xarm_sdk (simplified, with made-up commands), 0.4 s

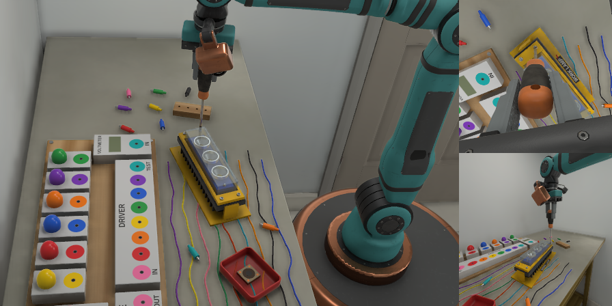R 603 -28 225, 0 0 -100, -98 17 0, 32. Camera 772 1084 971, -17 -74 -65, -99 13 10
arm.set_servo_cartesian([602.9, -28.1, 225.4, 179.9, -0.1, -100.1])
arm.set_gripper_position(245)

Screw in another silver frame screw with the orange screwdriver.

arm.set_servo_cartesian([602.6, -28.2, 223.3, 179.9, 0.0, -157.2])
arm.set_gripper_position(175)
